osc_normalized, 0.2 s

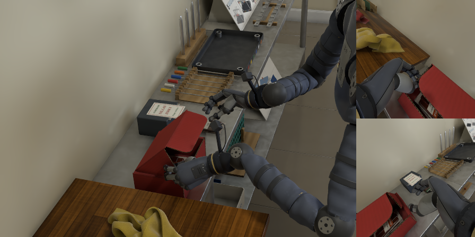R 497 -93 145, 76 32 -56, 40 -92 2, 32, tips 15 24 124, 23 70 126, 6 71 126, -10 40 66, -22 39 60. L 586 148 116, 67 -56 -49, -65 -76 -1, 2, tips 16 -38 124, 24 -56 126, 6 -53 124, -10 -43 56, -22 -42 51. Camera 293 1419 1182, 16 -81 -57, -99 -15 -7

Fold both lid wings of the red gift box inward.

[0.049, 0.030, 0.195, -0.159, 0.191, 0.239, 0.05, -0.001, -0.033, 0.000, 0.000, 0.027, -0.001, 0.000, 0.027, -0.001, 0.000, 0.000, 0.000, 0.000, 0.000, 0.000, 0.000, 0.000, 0.000, 0.000, 0.000, 0.000, 1.00, 0.000, 0.000, 0.000, 0.000, 0.000, 0.000, 0.000, 0.000, 0.000, 0.000, 0.000, 0.000, 0.000, 0.000, 0.000]
